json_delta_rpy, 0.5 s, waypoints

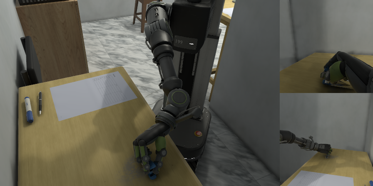R 752 72 39, 71 33 -63, 61 -74 29, 5, tips 17 35 113, 19 62 112, 7 49 68, -12 46 61, -26 44 56. Camera 1083 180 564, -72 -30 -62, -39 92 0

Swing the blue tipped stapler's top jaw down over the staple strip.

{"arm": {"position": {"x": 0.4, "y": -0.2, "z": -0.7}, "rotation": {"roll": 0.1, "pitch": -0.2, "yaw": 0.1}, "grip": 0.10, "thumb": {"thumb_x": -0.2, "thumb_y": -2.8, "thumb_z": 0.3}, "index": {"index_x": -0.5, "index_y": 2.4, "index_z": 1.0}, "middle": {"middle_x": 0.0, "middle_y": 0.0, "middle_z": 0.1}, "ring": {"ring_x": 0.0, "ring_y": 0.0, "ring_z": 0.7}, "little": {"little_x": -0.2, "little_y": 0.0, "little_z": 0.4}}}
